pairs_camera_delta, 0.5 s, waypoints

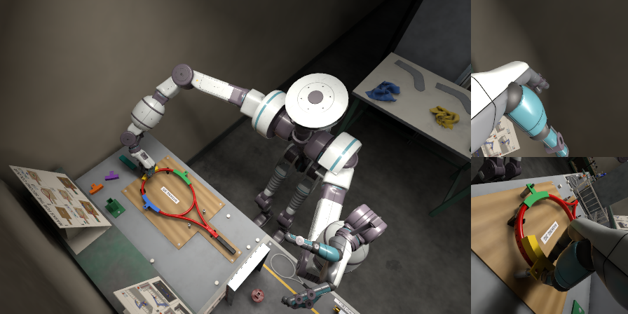R -517 104 1746, -23 75 62, 85 46 -24, 6, tips 22 39 153, 24 76 155, 9 56 79. L 134 268 721, -98 -9 -18, 3 -96 28, 119, tips 21 14 152, 30 -130 154, 6 -130 154. Base. Camera 1596, 5 -56 -83

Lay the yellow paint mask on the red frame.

R: position x=-1 y=+11 z=+17 rotation rx=+0.0 ry=-0.1 rz=+0.0 grip=-6 thumb thumb_x=-1 thumb_y=+6 thumb_z=-1 index index_x=+1 index_y=-5 index_z=-1 middle middle_x=+0 middle_y=+0 middle_z=+0 | L: position x=+0 y=+0 z=+0 | base forward=+0 left=+0 turn_left=+0.0
